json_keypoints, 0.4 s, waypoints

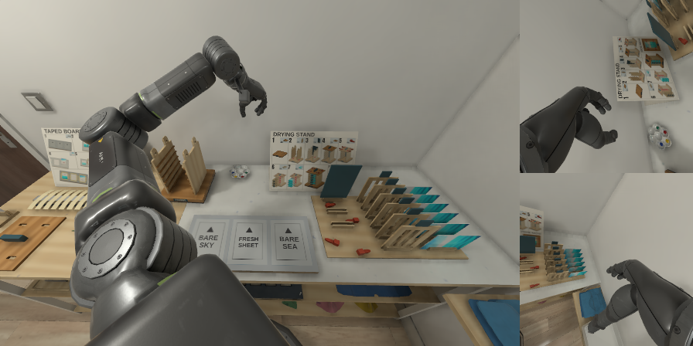R 461 -225 630, 0 0 -100, 100 0 0, 96, tips 15 -12 123, 21 106 124, 4 106 125, -13 107 122, -28 104 102. L 450 517 418, 14 42 -90, -96 28 -2, 40, tips 15 -19 125, 24 -74 126, 6 -74 126, -10 -40 66, -22 -39 59. Base. Head 46 42. Camera 50 62 669, 52 53 -67, 72 -70 0
{"right": {"points": [461.0, -224.6, 750.1, 403.0, -225.0, 630.1, 519.0, -224.8, 630.1], "thumb": [15.0, -12.0, 123.1], "index": [21.1, 105.7, 124.2], "middle": [4.0, 106.3, 125.3], "ring": [-12.5, 106.7, 121.6], "little": [-28.1, 104.4, 102.2]}, "left": {"points": [433.5, 466.6, 525.5, 421.7, 525.6, 417.5, 479.0, 509.1, 418.6], "thumb": [14.5, -19.3, 124.6], "index": [23.7, -74.0, 125.6], "middle": [6.4, -74.0, 125.6], "ring": [-9.7, -40.3, 66.2], "little": [-21.7, -39.5, 59.1]}, "base": [0.0, 0.0, 0.000], "head": [0.798, 0.728]}

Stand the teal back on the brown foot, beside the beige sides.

{"right": {"points": [462.3, -225.0, 749.6, 404.2, -225.5, 629.6, 520.2, -225.2, 629.6], "thumb": [14.9, -12.0, 123.1]}, "left": {"points": [557.2, 380.1, 527.8, 525.4, 407.7, 411.6, 584.8, 412.3, 411.7], "thumb": [14.7, -19.1, 124.7], "index": [23.6, -74.0, 125.6], "middle": [6.3, -73.9, 125.5], "ring": [-9.8, -40.2, 65.7], "little": [-21.6, -39.5, 59.2]}, "base": [0.0, 0.1, 0.000], "head": [0.795, 0.728]}
